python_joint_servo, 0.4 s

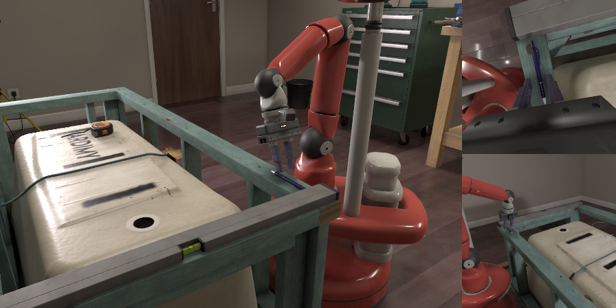R joints -35 -10 25 124 28 62 -88, 143 333 623, -25 25 -94, 71 71 0, 30. Torso joints 132. Camera 83 1270 1036, 20 -90 -38, -98 -21 -1
arm.servo_j([-0.617, -0.169, 0.432, 2.169, 0.481, 1.079, -1.529])
arm.gripper.move(0.030)
torso.move(0.132)

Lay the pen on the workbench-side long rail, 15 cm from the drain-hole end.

arm.servo_j([-0.585, -0.230, 0.361, 2.029, 0.456, 1.301, -1.534])
